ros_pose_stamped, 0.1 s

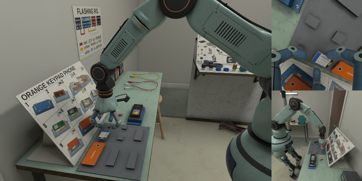R 542 42 39, 0 -1 -100, -25 97 -1, 46, tips 0 -31 132, 27 15 132, -26 15 132. Base. Camera 171 577 496, 37 -83 -41, -91 -40 -1
pose: {position: {x: 0.5416, y: 0.0416, z: 0.0394}, orientation: {x: 0.124, y: -0.992, z: 0.003, w: 0.001}}
gripper: {position: 0.0458}
thumb: {thumb_x: 0.0000, thumb_y: -0.0314, thumb_z: 0.1322}
index: {index_x: 0.0268, index_y: 0.0152, index_z: 0.1323}
middle: {middle_x: -0.0264, middle_y: 0.0153, middle_z: 0.1324}
base: {forward: 0.0000, left: 0.0000, turn_left: 0.000}

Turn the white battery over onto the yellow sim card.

pose: {position: {x: 0.5485, y: 0.0618, z: 0.0348}, orientation: {x: 0.120, y: -0.993, z: 0.003, w: 0.001}}
gripper: {position: 0.0461}
index: {index_x: 0.0269, index_y: 0.0152, index_z: 0.1322}
middle: {middle_x: -0.0265, middle_y: 0.0153, middle_z: 0.1323}
base: {forward: 0.0000, left: 0.0001, turn_left: 0.000}
